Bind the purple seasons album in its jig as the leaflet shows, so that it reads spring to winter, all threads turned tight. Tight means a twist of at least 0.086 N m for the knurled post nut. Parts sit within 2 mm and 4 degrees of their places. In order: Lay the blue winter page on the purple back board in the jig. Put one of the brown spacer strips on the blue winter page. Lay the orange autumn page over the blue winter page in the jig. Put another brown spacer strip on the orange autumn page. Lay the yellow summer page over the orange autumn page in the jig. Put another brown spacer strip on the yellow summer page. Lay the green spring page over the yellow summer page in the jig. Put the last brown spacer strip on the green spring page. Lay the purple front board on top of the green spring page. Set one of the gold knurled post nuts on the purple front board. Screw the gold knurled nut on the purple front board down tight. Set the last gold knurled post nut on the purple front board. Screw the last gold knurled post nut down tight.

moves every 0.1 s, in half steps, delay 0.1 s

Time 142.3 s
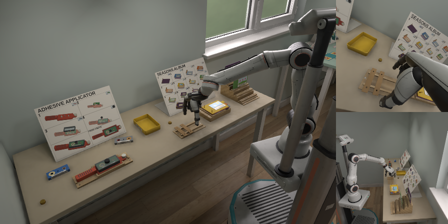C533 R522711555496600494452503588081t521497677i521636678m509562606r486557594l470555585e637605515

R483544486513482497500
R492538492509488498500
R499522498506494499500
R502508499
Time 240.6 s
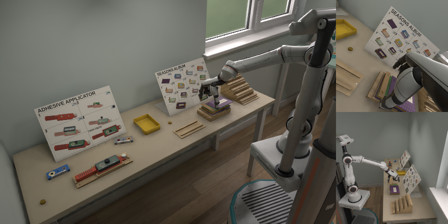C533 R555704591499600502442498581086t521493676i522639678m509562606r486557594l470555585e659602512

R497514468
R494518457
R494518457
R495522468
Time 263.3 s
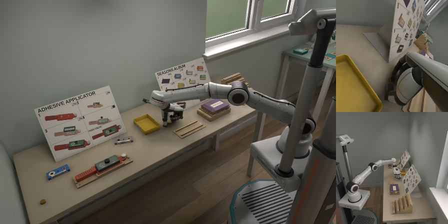C533 R494733574500600501556500583018t524539654i524594655m509562605r486557594l469555585e580654525

R502498499
Ri499500502
hold
hold
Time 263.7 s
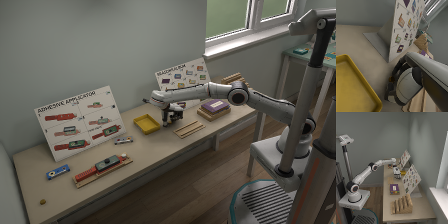C533 R493732574500600501556500583018t524539654i524594656m509562605r486557594l469555585e580654525

hold
hold
Rt500505500i500495501
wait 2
Ri501495500
Rt501501500i501495500
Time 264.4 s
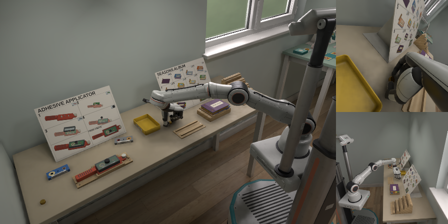C533 R494732574500600501556500583011t524544654i525590657m509561605r486557594l469555585e581654525

Rt500502500i500495500
Rt500503500i500495500
Rt500499500i500499500
R502502499t500501499i500498499m500500498r500500498l501500498
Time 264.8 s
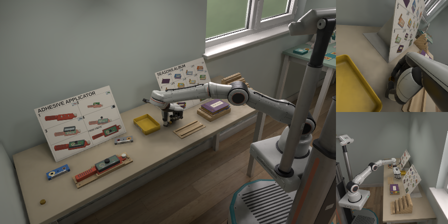C533 R494732574500600501556500583007t524545655i525585657m509561605r486557594l469555585e581654525

R502504499t501503498i501497498m500500495r500500496l501501496
Rr500500496
Rt501505499i501496499m500500495r500500496l501501496
R502502499t500504499m500500496r500500496l501501496
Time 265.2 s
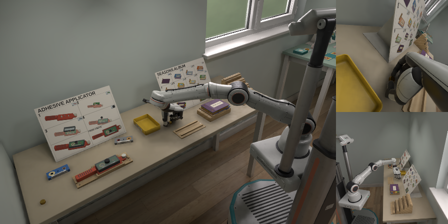C533 R494733574500600501556500583007t525545654i526584655m509562600r486557589l470557581e580654525

R502504499m500500496r500501496
Rm500500496r500501496l500501497
Rm500500496r500501496l500501497
Rm500500496r500501496l500501497
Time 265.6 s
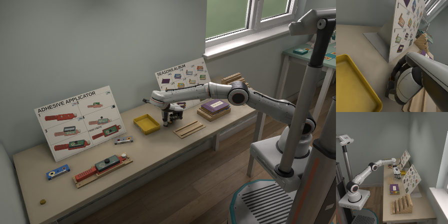C533 R493733574499600501556500583006t524545654i526584655m509562594r486558584l470558576e580654525

Rm500501496r500501496l500501497
hold
Rm500502498r499502498l500501498
hold
R502502499
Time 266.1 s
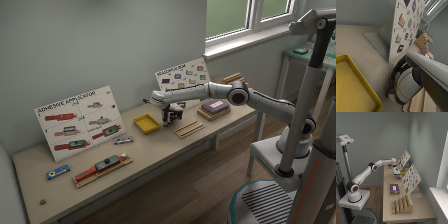C533 R493733574499600501556500583007t524545654i526584655m509564590r486560580l469560573e580654525

R502496499t501504499m500500499r500502499
R504488499
R508478500500498500500
R518466502500492500500
R532454506500488500500
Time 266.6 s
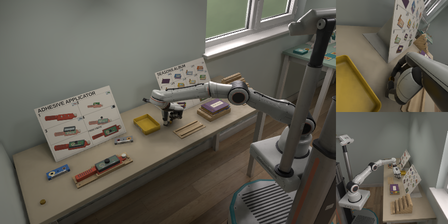C533 R494730574500600501555500584007t525546654i526584656m509564589r486561579l469560572e583649525

R544448506500484500500
R553446509500478500500
R563454511500474500500
R575464514500470498500
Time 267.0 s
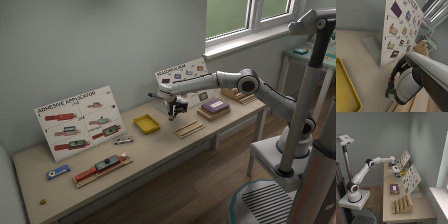C533 R504720576499600500542500591007t525546654i526584656m509564589r486561579l469560572e597630523

R585474516500468498500
R587480515500466500500
R589482515500466500500
R591484516500466498500
